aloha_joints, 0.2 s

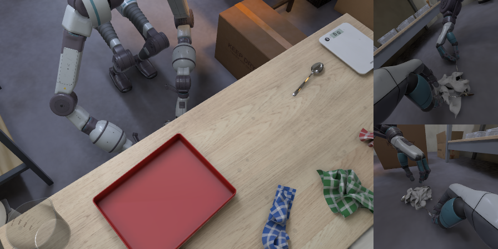R joints 69 41 -63 74 109 -46 -54, 582 -152 31, -45 30 -84, 54 84 1, 0, tips 20 49 153, 29 66 154, 6 68 154. L joints 35 22 -33 108 9 -48 4, 542 33 80, 0 -1 -100, -83 55 0, 28, tips 22 -34 153, 30 -82 154, 6 -82 155. Torso joints 19. Base. Camera 1401 -523 1790, -41 29 -87, 58 82 0
[0.616, 0.381, -0.575, 1.880, 0.153, -0.840, 0.070, 0.24, 0.022, -0.034, 0.153, 0.030, -0.082, 0.154, 0.006, -0.082, 0.155, 1.212, 0.716, -1.106, 1.289, 1.900, -0.797, -0.938, 0.00, 0.020, 0.049, 0.153, 0.029, 0.066, 0.154, 0.006, 0.068, 0.154, 0.019, 0.000, 0.000, 0.000]

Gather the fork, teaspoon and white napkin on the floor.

[0.519, 0.321, -0.507, 1.908, 0.015, -0.836, 0.159, 0.24, 0.022, -0.033, 0.153, 0.030, -0.082, 0.154, 0.006, -0.083, 0.155, 1.212, 0.716, -1.107, 1.290, 1.898, -0.796, -0.936, 0.00, 0.027, 0.081, 0.139, 0.029, 0.048, 0.146, 0.006, 0.059, 0.149, 0.019, 0.000, 0.000, 0.000]
